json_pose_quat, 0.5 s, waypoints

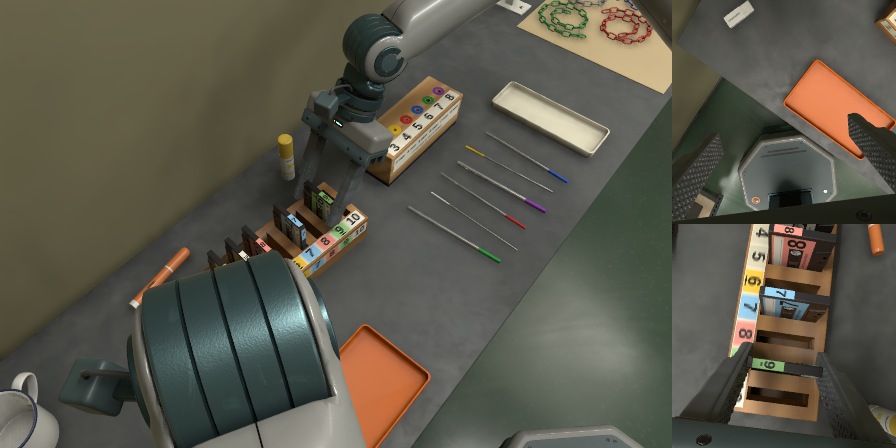R 567 -490 84, 32 27 -91, 65 -76 0, 63. L 616 -68 282, 0 0 -100, 0 -100 0, 128. Camera 584 18 754, -5 -57 -82, -100 7 1
{"right": {"position": [0.567, -0.490, 0.084], "rotation": [0.072, -0.917, -0.336, -0.200], "gripper": 0.063}, "left": {"position": [0.616, -0.068, 0.282], "rotation": [0.001, -1.000, 0.000, 0.001], "gripper": 0.128}}

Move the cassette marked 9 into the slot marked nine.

{"right": {"position": [0.566, -0.489, 0.082], "rotation": [0.071, -0.920, -0.331, -0.196], "gripper": 0.084}}
